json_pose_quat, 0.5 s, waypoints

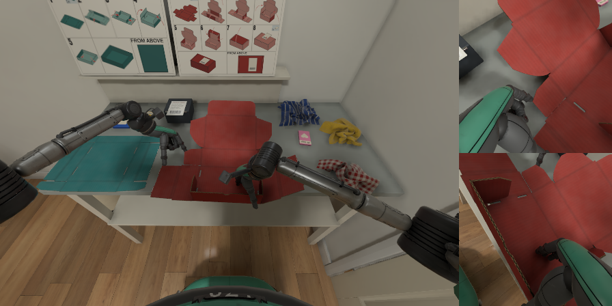R 394 -57 835, -27 -12 -96, 88 38 -29, 96, tips 15 -13 123, 21 104 125, 4 109 125, -13 107 121, -29 105 102. L 542 206 851, -47 -22 -85, -84 42 35, 72, tips 15 13 123, 15 -106 124, 6 -44 75, -10 -41 66, -21 -39 59. Base. Head 0 45. Camera 106 0 1362, 66 0 -75, 0 -100 0
{"right": {"position": [0.394, -0.057, 0.835], "rotation": [0.081, -0.544, -0.826, 0.125], "gripper": 0.096, "thumb": [0.015, -0.013, 0.123], "index": [0.021, 0.104, 0.125], "middle": [0.004, 0.109, 0.125], "ring": [-0.013, 0.107, 0.121], "little": [-0.029, 0.105, 0.102]}, "left": {"position": [0.542, 0.206, 0.851], "rotation": [0.269, 0.536, -0.799, -0.040], "gripper": 0.072, "thumb": [0.015, 0.013, 0.123], "index": [0.015, -0.106, 0.124], "middle": [0.006, -0.044, 0.075], "ring": [-0.010, -0.041, 0.066], "little": [-0.021, -0.039, 0.059]}, "base": [0.000, 0.000, 0.000], "head": [0.001, 0.787]}

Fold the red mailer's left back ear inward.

{"right": {"position": [0.391, -0.059, 0.823], "rotation": [0.098, -0.541, -0.822, 0.146], "thumb": [0.015, -0.011, 0.123], "index": [0.021, 0.106, 0.124], "middle": [0.004, 0.117, 0.124], "little": [-0.028, 0.105, 0.102]}, "left": {"position": [0.471, 0.177, 0.878], "rotation": [0.264, 0.539, -0.799, -0.040], "gripper": 0.073, "thumb": [0.015, 0.013, 0.122], "index": [0.015, -0.105, 0.124], "middle": [0.006, -0.043, 0.075], "little": [-0.021, -0.038, 0.060]}}
